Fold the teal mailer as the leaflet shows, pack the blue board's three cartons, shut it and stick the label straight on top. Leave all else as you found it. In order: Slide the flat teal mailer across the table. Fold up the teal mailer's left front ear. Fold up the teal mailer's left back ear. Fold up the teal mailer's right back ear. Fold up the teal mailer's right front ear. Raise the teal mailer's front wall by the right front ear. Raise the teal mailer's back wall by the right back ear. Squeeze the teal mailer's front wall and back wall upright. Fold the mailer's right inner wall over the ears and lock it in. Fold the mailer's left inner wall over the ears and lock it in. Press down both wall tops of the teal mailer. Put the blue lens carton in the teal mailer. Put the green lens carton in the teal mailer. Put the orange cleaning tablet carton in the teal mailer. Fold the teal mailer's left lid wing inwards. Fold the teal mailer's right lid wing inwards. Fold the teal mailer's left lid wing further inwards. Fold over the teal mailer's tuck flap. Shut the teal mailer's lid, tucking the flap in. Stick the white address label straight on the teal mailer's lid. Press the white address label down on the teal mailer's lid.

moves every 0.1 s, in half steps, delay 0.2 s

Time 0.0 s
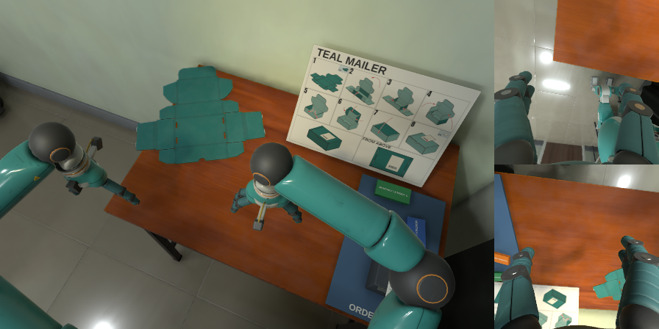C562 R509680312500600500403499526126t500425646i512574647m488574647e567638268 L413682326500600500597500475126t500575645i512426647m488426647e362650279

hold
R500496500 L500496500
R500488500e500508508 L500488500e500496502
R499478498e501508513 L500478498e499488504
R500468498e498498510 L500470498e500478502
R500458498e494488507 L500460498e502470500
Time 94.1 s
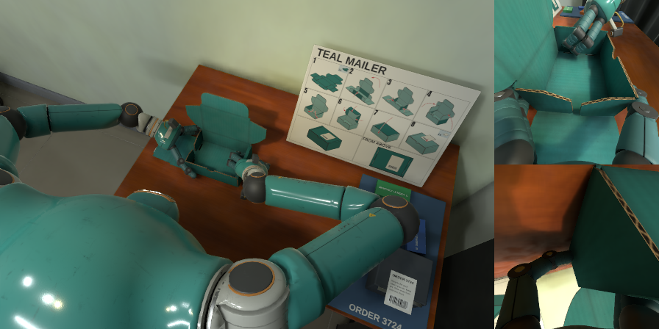C562 R498719369489568572404473511009t500487629i512514629m488511631e567652295 L465716373585542469466499406126t500580642i512420643m488425646e353663363

R500512498509500498500t500506498i500498499m500491494 Lt500498501i500503501
R500512498 Lt500497502i500503502
Ri500499500 Lt500496502i500503502
Lt500495503i500503502
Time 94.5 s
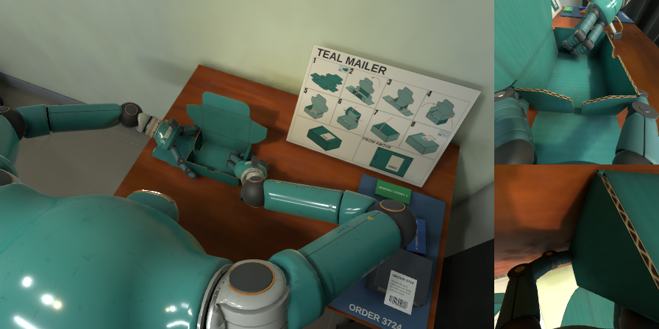C562 R498719369491566575404474511009t500487630i512514629m488511631e567654295 L465716373585542469467499406126t500580642i512420643m488425646e353663363

Li500504502
R500512498504498499500 L502500500m500501501
R500514498 L502500499t500493503i500507503m500504502
R500518498507498497500 L501500496t500490504i500509504m500507503
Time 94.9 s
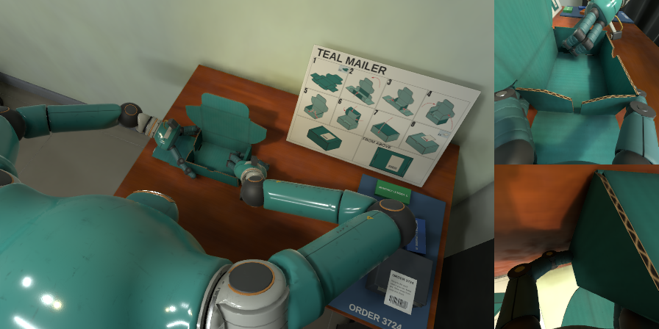C562 R498719369491566575404474511009t500487630i512514629m488511631e567654295 L465716373585542469466499406126t500579643i512420644m488425646e353663363

R500522498509498498500 Lt500490504m500507502
R501524496t500507496m500494497 Lt500493503
Lt500496502i500504502m500503501
Lt500499501i500502501m500501500
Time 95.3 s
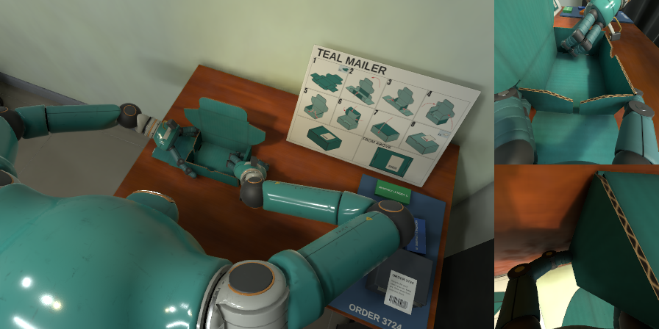C562 R498719369491565576404474511009t500487629i512514629m488511631e566655295 L464716373585542470467500406126t500575645i512424646m488429648e352663363

R501524496 Lt500499500i500501500m500499500
Lt500500499i500501500m500499500
R501524496509496498500 Lt500501500i500499500m500498500
R501526496511498496500
R503530497513498497500 Li500499500
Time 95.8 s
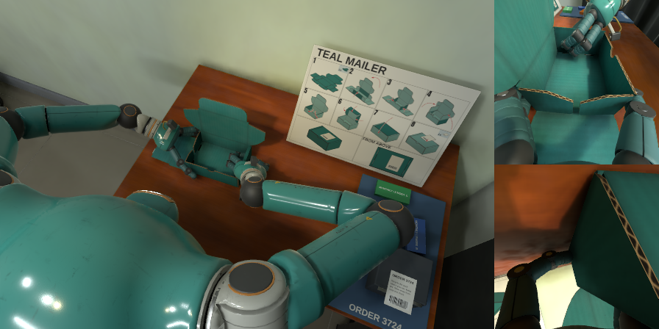C562 R498719369491565575404474511009t500487629i512513629m488511631e566655295 L465716373585542470467499406126t500577644i512424645m488427647e352663363

R503532497513498497500 Lt500498501
R503534495513496495500
Lt500496502i500503501m500498499
Lt500495502
